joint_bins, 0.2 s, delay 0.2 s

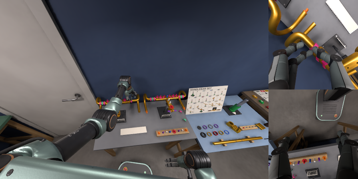R joints -40 14 128 12 -88 -85, 204 -271 944, -2 2 -100, -6 100 2, 126, tips 0 -75 146, 12 74 147, -12 74 147. L joints 42 -12 50 0 -90 -27, 626 86 1026, 3 -17 -99, -82 56 -12, 9, tips 0 6 144, 12 -33 146, -12 -7 145. Torso joints 932. Base. Head 6 47. Camera 132 8 1693, 68 7 -73, 11 -99 0

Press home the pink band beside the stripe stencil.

128 128 128 128 128 128 255 128 128 128 128 128 128 128 128 128 129 128 123 128 132 128 16 128 128 128 128 128 128 128 128 128 128 128 128 128 128 128
